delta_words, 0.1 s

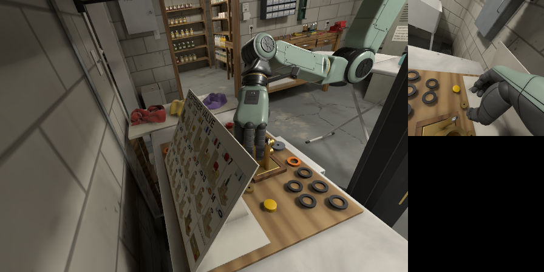R 104 323 404, -1 100 -3, -37 -3 -93, 40, tips 19 27 148, 31 86 150, 8 86 150, -13 48 80. Base. Camera 476, -7 55 83, 99 13 0

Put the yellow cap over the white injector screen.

R right 4 down 23 near 44 tipaway 0 open 1t500500500m500500500r500500499 B500500500
